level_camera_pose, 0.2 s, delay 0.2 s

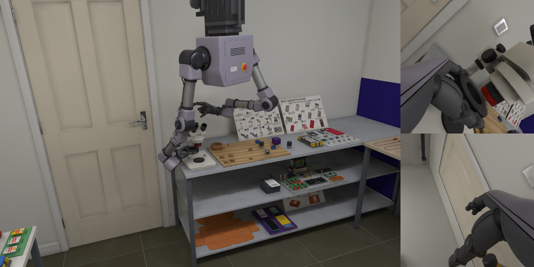R -45 510 1944, -83 18 -52, -53 -56 64, 96, tips 15 -8 124, 26 102 125, 5 103 125, -11 40 66, -27 38 59. L -96 751 1826, 88 1 48, 48 0 -88, 88, tips 15 3 125, 26 -103 125, 5 -97 126, -15 -95 121, -38 -92 108. Base. Camera 1639, -2 33 94, 100 5 0
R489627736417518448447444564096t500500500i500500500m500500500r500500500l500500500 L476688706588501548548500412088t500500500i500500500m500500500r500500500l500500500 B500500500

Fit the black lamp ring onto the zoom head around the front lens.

R505646723408494461464472589096 L485688711588500547547500412072t501486502i502504501m499511500l499499499
